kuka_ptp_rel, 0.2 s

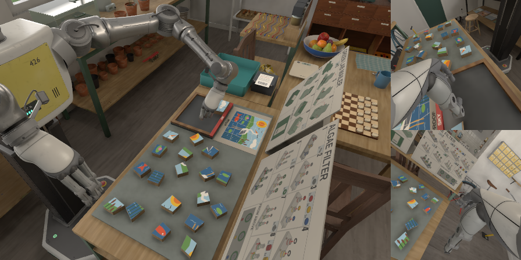R joints 72 66 -38 130 -108 101 -108, 486 -177 344, 0 0 -100, 100 0 0, 104, tips 9 -10 133, 25 112 135, 7 113 135, -11 113 131. L joints 53 78 -68 90 119 -73 -67, 514 471 69, -28 17 -95, -6 98 19, 30, tips 14 -19 122, 16 -83 124, 7 -47 80, -11 -44 71. Torso joints 780. Base. Camera 874 -339 835, -32 63 -70, 89 46 1

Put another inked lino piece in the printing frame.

R: PTP_REL {A1 0.15, A2 0.00, A3 0.06, A4 -0.14, A5 0.16, A6 0.07, A7 -0.09}
L: PTP_REL {A1 -1.38, A2 0.92, A3 0.76, A4 6.91, A5 0.31, A6 3.06, A7 2.80}
L: GRIP(30.1)
SET_torso({t1 -1.5})
